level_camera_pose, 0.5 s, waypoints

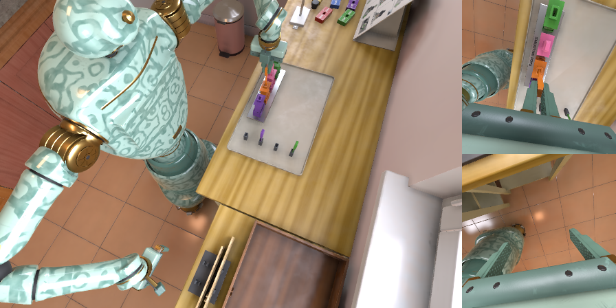R -326 902 -58, 0 100 0, -45 0 -90, 110. L 81 709 607, 1 100 1, 92 -1 -38, 9. Base. Camera 1696, -7 93 36, 100 7 0
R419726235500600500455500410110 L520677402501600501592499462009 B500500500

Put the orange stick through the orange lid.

R419725235 L520694402501600500592499462007
